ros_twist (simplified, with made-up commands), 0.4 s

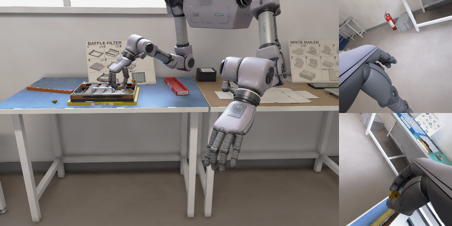R 354 -298 886, 0 0 -100, 97 -26 0, 17, tips 16 30 124, 22 61 125, 5 64 125, -12 57 121, -30 58 109. L 594 424 885, 0 0 -100, -100 0 0, 96, tips 15 12 123, 26 -105 124, 5 -106 125, -16 -106 122, -40 -102 103. Base. Camera 1154 740 1225, -70 -63 -34, -67 74 1

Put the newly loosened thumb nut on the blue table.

right_twist: {linear: {x: -0.001, y: 0.000, z: -0.001}, angular: {x: 0.00, y: 0.00, z: 0.00}}
right_gripper: {position: 0.002}
right_thumb: {thumb_x: 0.000, thumb_y: 0.000, thumb_z: 0.000}
right_index: {index_x: 0.000, index_y: 0.000, index_z: 0.000}
right_middle: {middle_x: 0.000, middle_y: 0.000, middle_z: 0.000}
right_ring: {ring_x: 0.000, ring_y: 0.000, ring_z: 0.000}
right_little: {little_x: 0.000, little_y: 0.000, little_z: 0.000}
left_twist: {linear: {x: 0.000, y: 0.000, z: 0.000}, angular: {x: 0.00, y: 0.00, z: 0.00}}
left_gripper: {position: 0.096}
left_thumb: {thumb_x: 0.000, thumb_y: 0.000, thumb_z: 0.000}
left_index: {index_x: 0.000, index_y: 0.000, index_z: 0.000}
left_middle: {middle_x: 0.000, middle_y: 0.000, middle_z: 0.000}
left_ring: {ring_x: 0.000, ring_y: 0.000, ring_z: 0.000}
left_little: {little_x: 0.000, little_y: 0.000, little_z: 0.000}
cmd_vel: {linear: {x: -0.071, y: 0.058}, angular: {z: -0.098}}
